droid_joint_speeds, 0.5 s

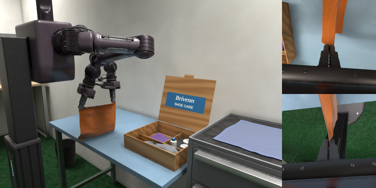R joints 87 38 -109 143 -61 -5 12, 178 -54 222, -27 26 -93, -8 -97 -24, 2. L joints 107 3 -120 100 -54 12 6, 407 -50 217, -1 -8 -100, 0 100 -8, 2. Torso joints 861. Base. Camera -363 -1035 523, 71 68 -21, 69 -72 0

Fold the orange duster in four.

[-0.05, 0.47, -0.28, 0.01, 0.08, -0.13, -0.54, 1.00, -0.19, -0.33, -0.01, -0.37, 0.02, -0.01, 0.02, 1.00, -0.002, 0.000, 0.000, 0.000]
